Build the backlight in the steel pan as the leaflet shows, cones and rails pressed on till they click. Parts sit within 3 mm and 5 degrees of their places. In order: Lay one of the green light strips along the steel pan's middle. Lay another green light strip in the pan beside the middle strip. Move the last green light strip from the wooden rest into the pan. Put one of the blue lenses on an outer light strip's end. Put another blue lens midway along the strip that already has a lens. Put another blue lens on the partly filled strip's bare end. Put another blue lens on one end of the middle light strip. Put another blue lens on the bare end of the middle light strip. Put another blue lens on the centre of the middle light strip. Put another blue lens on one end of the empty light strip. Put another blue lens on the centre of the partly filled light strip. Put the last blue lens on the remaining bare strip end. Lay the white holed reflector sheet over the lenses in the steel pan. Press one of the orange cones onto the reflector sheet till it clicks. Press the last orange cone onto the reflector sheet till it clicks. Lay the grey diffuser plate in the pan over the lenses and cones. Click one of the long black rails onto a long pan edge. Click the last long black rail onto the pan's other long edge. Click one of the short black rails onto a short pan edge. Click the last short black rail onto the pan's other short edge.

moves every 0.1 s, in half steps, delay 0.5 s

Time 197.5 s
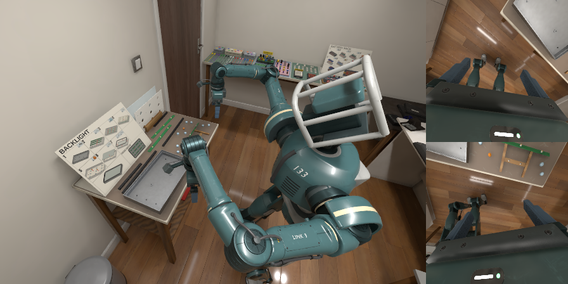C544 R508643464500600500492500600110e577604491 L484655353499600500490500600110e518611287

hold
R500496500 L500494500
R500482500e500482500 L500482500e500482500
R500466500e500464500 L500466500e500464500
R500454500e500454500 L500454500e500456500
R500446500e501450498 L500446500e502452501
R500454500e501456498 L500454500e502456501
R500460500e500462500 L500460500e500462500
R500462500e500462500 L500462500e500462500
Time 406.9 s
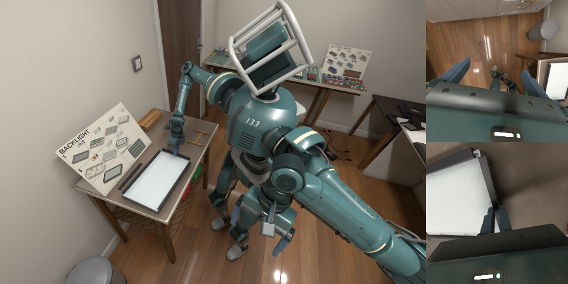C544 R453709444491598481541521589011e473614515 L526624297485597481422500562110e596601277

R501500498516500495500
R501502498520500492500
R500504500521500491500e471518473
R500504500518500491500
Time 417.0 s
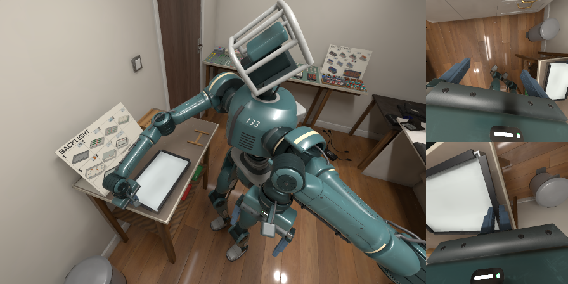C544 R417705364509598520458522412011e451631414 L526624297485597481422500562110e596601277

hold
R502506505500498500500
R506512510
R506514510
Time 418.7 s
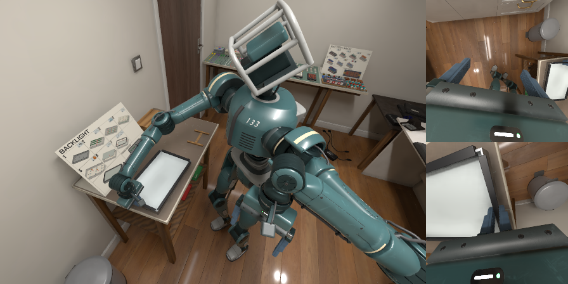C544 R419710367506599512458514410011e447633424 L526624297485597481422500562110e596602277

hold
hold
hold
R500506500
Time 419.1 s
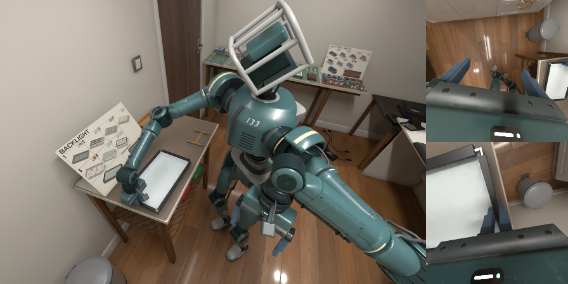C544 R419710367500600500458500409011e444633434 L526624297485597481422500562110e596601277

R500512500
R500518500
R500524500
R502528501
R502534501
R502538501
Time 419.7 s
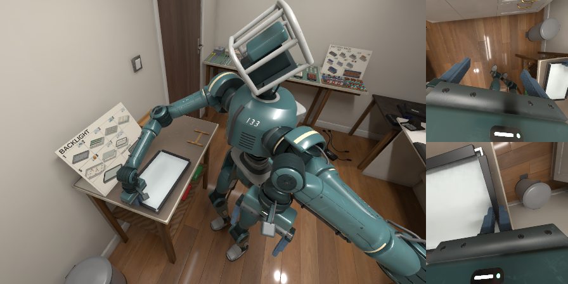C544 R419710367500600500458500409011e444633433 L526624297484597481422500562110e596601277

R503540504
R503542504
hold
hold
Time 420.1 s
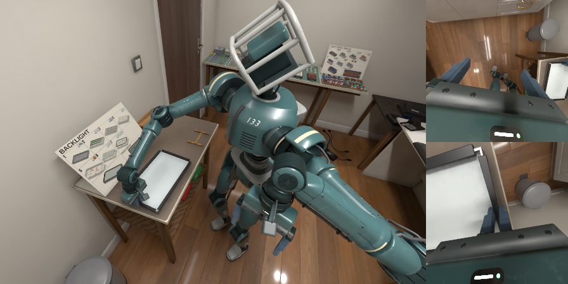C544 R419710367500600499457499409011e444634433 L527624297484597480422500562110e596601277

R502530501
R501512498
R501502498
R501500498
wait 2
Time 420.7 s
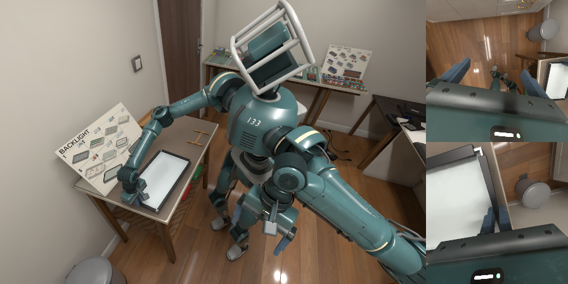C544 R419710367500600499457499409011e444634433 L527624297484597481422500562110e596601277

hold
R501500498500500500529
hold
hold
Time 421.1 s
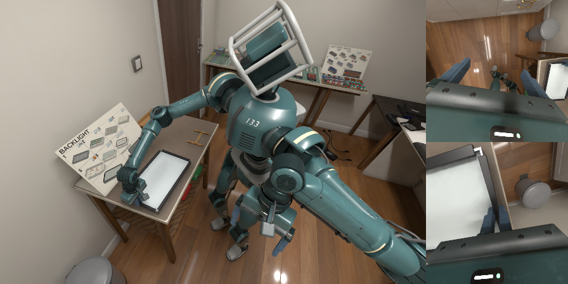C544 R419710367500600500457500409011e444634433 L526624297485597481422500562110e596601277

hold
hold
hold
R501484498
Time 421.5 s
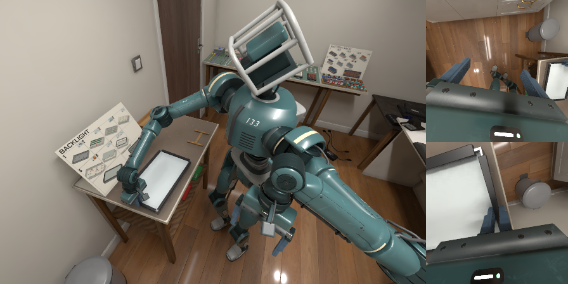C544 R419710367500600500458500409024e444634433 L526624297485597481422500562110e596601277

R504458497
R507436513
R512426542
R515434574
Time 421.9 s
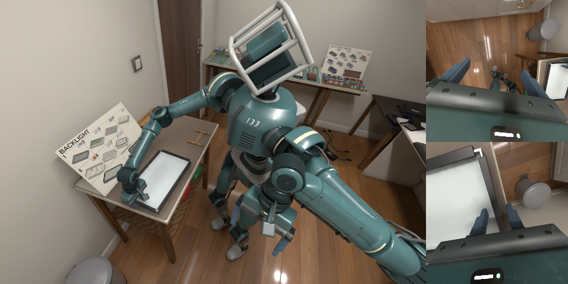C544 R419710367500600500457500409040e444634433 L526624297485597481422500562110e596601277

R521460602500500500500e486472612
R521480618
R521486622
R521484622
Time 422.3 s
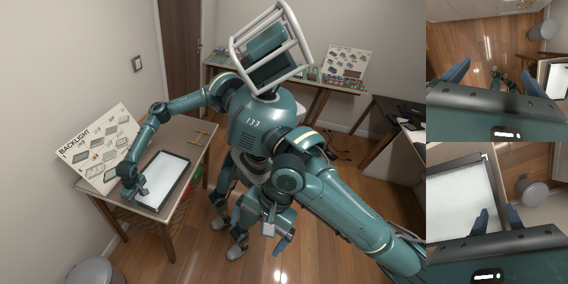C544 R421696372500600499458499409040e441628440 L526624296485597481422500562110e596601277

R522484620
R521484622
R521486622
R521486622
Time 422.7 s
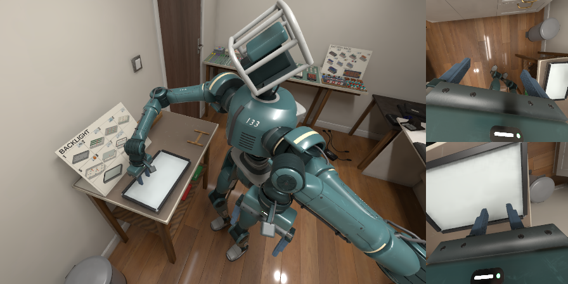C544 R426690397499600499458499409040e441623466 L526624297485597481422500562110e596602277

R522484620
R521482622501500498500
R522482620
R522484620
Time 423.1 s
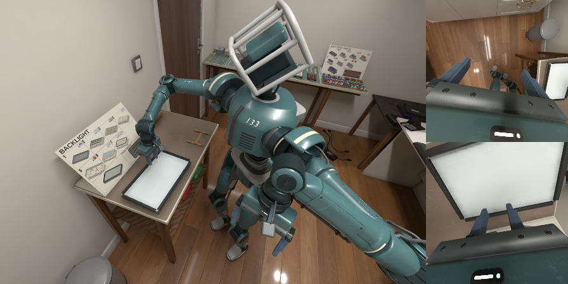C544 R432687423499600499458499409040e450619491 L526624297485597481422500562110e596602277

R520484619
R520484617e603466557
R520484615501500498500e600472542
R517486600e588476531
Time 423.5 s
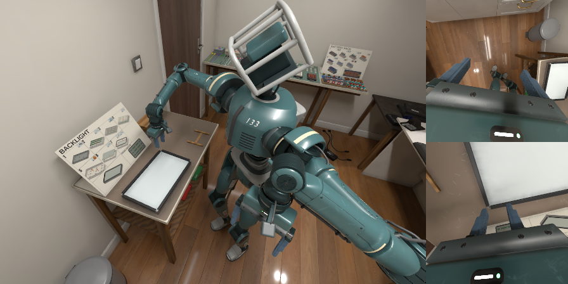C544 R437683450500600499458499409040e468611512 L526624297485597481422500562110e596602277

R512488579
R508492549
R503498520
hold
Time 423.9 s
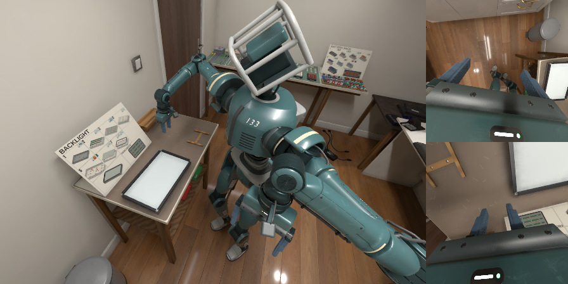C544 R442679474500600499458499409040e491604524 L526624297485597481422500562110e596602277

hold
R500500500
hold
hold
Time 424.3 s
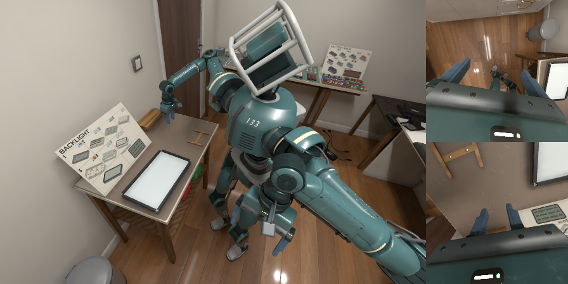C544 R444678483500600499458499409040e501601526 L526624297485597481422500562110e596602277

hold
hold
hold
hold
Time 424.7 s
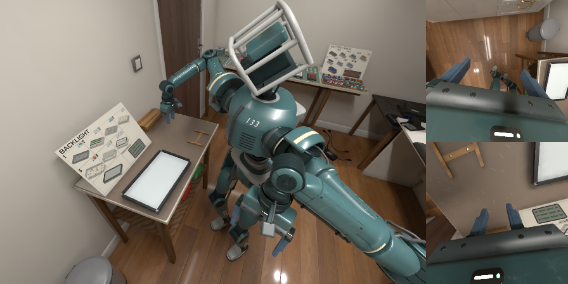C544 R444678483500600499458499409040e501601526 L526624297485597481422500562110e596602277

hold
hold
hold
hold
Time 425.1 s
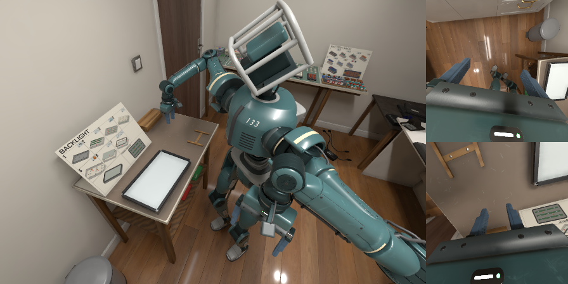C544 R444678483500600499458499409040e501601526 L526624297485597481422500562110e596602277

done
